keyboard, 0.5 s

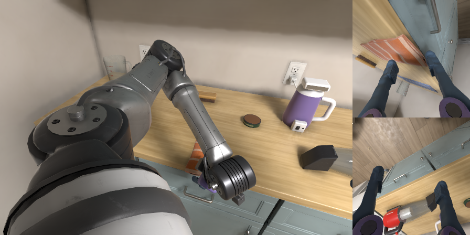R 339 279 136, 0 100 0, -43 0 90, 100. L 82 473 360, -13 75 65, -52 51 -69, 55. Camera 1385, 0 60 80, 100 0 0

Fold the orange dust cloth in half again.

L> d1 f18 w2 i13 q7 l12
